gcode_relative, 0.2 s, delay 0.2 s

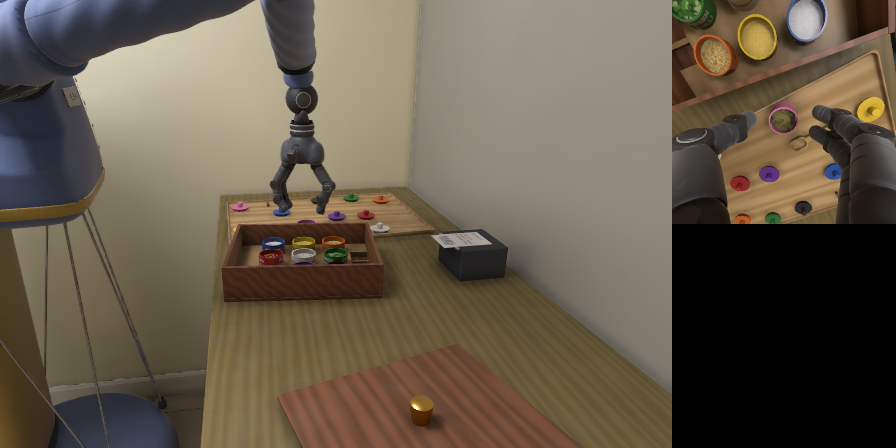R 660 -136 105, -1 -1 -100, -81 59 0, 72, tips 0 -48 176, 15 46 178, -15 46 178. Base. Camera 386 -1275 475, 29 90 -34, 95 -30 1

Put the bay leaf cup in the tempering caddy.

G91 G1 X3.9 Y3.7 Z-8.0 A-0.4 B-0.1 C-1.8 S72.3
